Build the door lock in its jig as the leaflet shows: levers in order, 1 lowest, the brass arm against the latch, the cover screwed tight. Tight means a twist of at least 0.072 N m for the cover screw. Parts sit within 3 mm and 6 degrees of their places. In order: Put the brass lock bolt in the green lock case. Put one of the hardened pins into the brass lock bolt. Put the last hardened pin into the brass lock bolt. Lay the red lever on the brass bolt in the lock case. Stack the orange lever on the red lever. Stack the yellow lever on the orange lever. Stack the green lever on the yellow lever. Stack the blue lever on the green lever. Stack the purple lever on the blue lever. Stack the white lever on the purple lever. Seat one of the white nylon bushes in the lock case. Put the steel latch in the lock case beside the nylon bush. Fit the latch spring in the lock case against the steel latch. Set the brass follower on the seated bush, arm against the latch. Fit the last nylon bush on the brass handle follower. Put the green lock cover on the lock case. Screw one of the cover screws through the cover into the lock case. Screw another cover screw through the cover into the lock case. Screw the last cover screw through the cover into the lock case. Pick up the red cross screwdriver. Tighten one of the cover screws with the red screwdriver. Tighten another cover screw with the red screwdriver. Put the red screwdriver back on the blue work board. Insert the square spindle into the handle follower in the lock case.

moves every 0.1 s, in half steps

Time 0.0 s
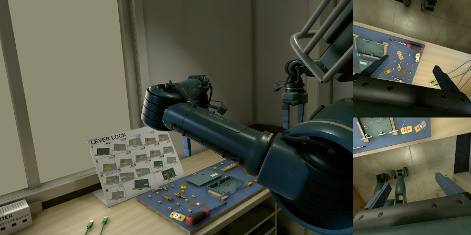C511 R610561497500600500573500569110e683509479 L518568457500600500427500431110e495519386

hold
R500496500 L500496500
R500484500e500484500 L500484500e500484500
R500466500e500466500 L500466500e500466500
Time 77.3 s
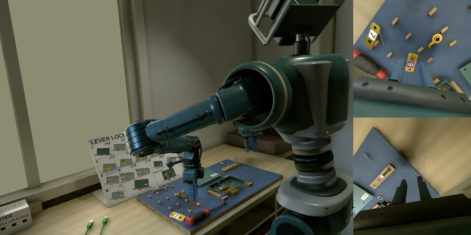C511 R588611571500600499598500518026e659535568 L509625485500600501525499597035e476546422

L498532501
L498534500
L500526500
hold
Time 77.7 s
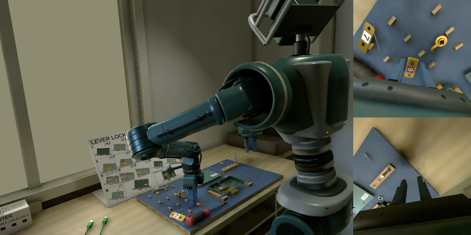C511 R588611571500600500598500518026e659535568 L509631485500600501525500597035e477549423

L500504500
L500502500500500500483
hold
hold
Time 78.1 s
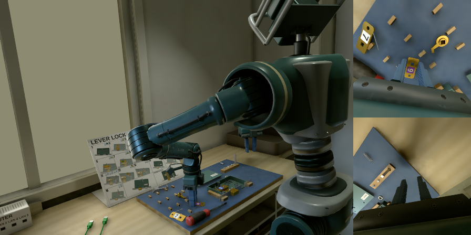C511 R588611571500600500598500518026e659535568 L509632485500600501525500597026e477549423

hold
hold
hold
L500478502
L501456502500502500500
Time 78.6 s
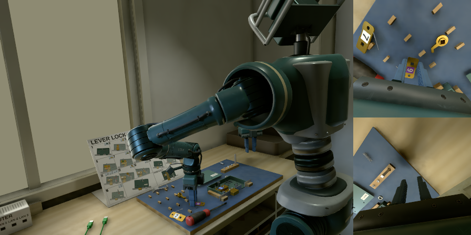C511 R588611571500600500598500518026e659535568 L509630485500600501525500597026e477548423

L508450508500518500500
L521464514500536500500
L533480525500560500500e500488541
L542494531500578500500e504492557
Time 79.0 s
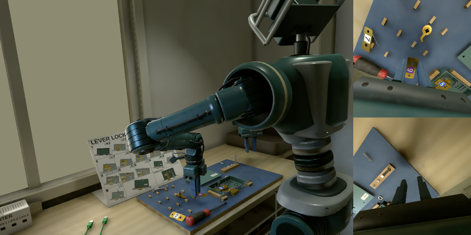C511 R588611571500600500598500518026e659535568 L513622488500600501548500587026e476545427

L545498534500586500500e508496560
L547500534500588500500e511496563
L547502534500588500500
L547502534502588500500
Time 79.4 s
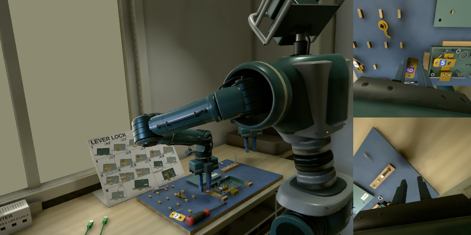C511 R588611571501600500598500518026e659535568 L523622496500600500591500541026e478544440

L549500535500588500500
L549498535500588500500
L547500534500588500500
L545502534500588500500e526486560
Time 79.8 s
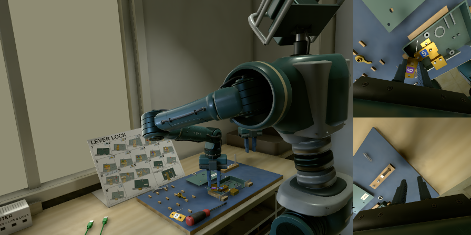C511 R588611571501600500598500518026e659535568 L533622503499600500597501477026e483543453

L545500534500586500500
L544500532500580500500
L532508522500560500500
L519514515500538500500
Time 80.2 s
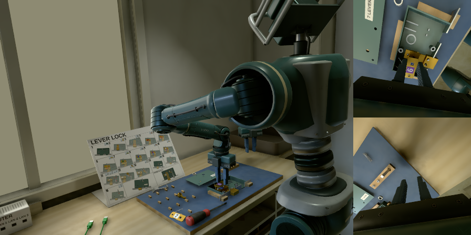C511 R588611571500600500598500518026e659535568 L541623510499600500570501429026e489541464

L511512507500518498500
hold
hold
L498500500500500500500
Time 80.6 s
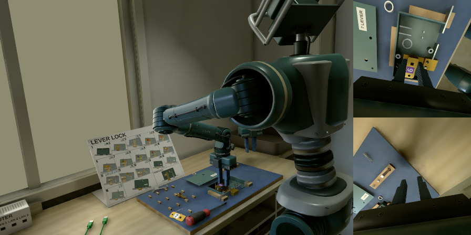C511 R588611571500600500598500518026e659535568 L543625510500600500564500423026e490542465

hold
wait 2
L500502500
L500506500500500502500
L500510500
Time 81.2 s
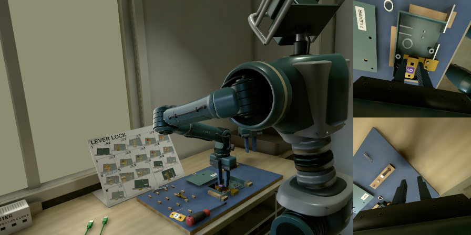C511 R588611571500600500598500518026e659535568 L543626510499600500564501423026e490542465

L500510500
L500508500
L500508500
L500506500
